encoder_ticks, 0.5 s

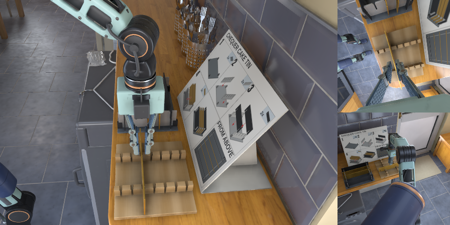R joints 13 37 -1 86 2 57 -104, 573 -125 109, 1 2 -100, 100 -1 1, 14. Torso joints 436. Base. Camera 551 -622 604, 13 78 -62, 99 -13 5
2194,2470,2038,3028,2071,2693,861,14,436,0,0,2048

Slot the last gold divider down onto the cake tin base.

2186,2480,2014,3027,2085,2683,842,14,435,0,0,2048
